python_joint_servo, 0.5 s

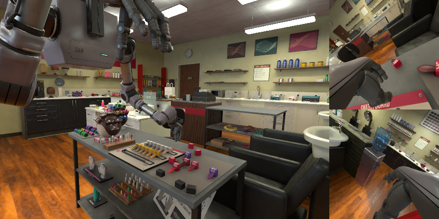R joints 39 21 114 -151 109 -166, 541 -209 504, 6 12 -99, 100 3 7, 96, tips 15 -12 123, 26 105 124, 5 106 125, -16 106 122, -40 102 103. L joints -29 26 98 -14 -79 111, 217 528 85, 0 2 -100, 10 -99 -2, 32, tips 15 -23 124, 23 -71 125, 5 -71 125, -11 -40 66, -27 -38 59. Torso joints 603. Base. Camera 785 -486 431, -55 82 -13, 83 56 1
right.servo_j([0.682, 0.364, 1.984, -2.635, 1.904, -2.898])
right.gripper.move(0.096)
right.move_thumb(0.015, -0.012, 0.123)
right.move_index(0.026, 0.105, 0.124)
right.move_middle(0.005, 0.106, 0.125)
right.move_ring(-0.016, 0.106, 0.122)
right.move_little(-0.040, 0.102, 0.103)
left.servo_j([-0.501, 0.461, 1.709, -0.238, -1.380, 1.936])
left.gripper.move(0.032)
left.move_thumb(0.015, -0.023, 0.124)
left.move_index(0.023, -0.071, 0.125)
left.move_middle(0.005, -0.071, 0.125)
left.move_ring(-0.011, -0.040, 0.066)
left.move_little(-0.027, -0.038, 0.059)
torso.move(0.603)
base.move(0.000, 0.000, 0.000)

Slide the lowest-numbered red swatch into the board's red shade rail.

right.servo_j([0.682, 0.365, 1.984, -2.634, 1.904, -2.897])
left.servo_j([-0.221, 0.568, 1.308, -0.058, -1.286, 1.922])
left.move_index(0.023, -0.070, 0.125)
left.move_ring(-0.012, -0.040, 0.065)
